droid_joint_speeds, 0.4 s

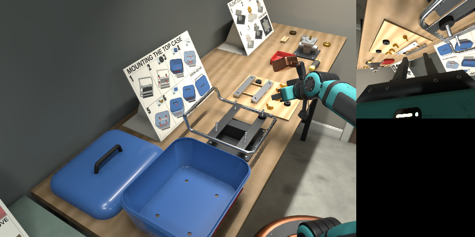R joints 47 -36 134 13 33 -16, 354 -279 127, 60 -48 -64, 63 78 1, 39. Camera 164 787 786, 41 -69 -60, -86 -51 0

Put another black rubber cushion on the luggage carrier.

[0.33, 0.30, -0.01, 0.22, -0.26, -0.26, 0.64]
